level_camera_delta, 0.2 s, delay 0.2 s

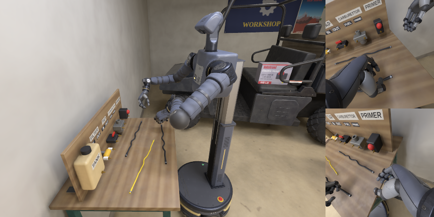R -152 550 1182, 46 64 -62, -88 42 -21, 21, tips 15 29 124, 21 65 125, 4 65 125, -12 65 122, -27 68 110. L -23 600 1003, -2 95 31, 100 0 8, 10, tips 17 -29 106, 18 -65 107, 6 -43 74, -10 -40 66, -21 -39 60. Base. Camera 655, -1 44 90, 100 2 0

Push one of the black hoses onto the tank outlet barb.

R500500500500500500499t500500500i500501500m500499501r500501500l500499500 L500512500500501500499t500500500i500500500m500500501r500500500l500499500 B500500500
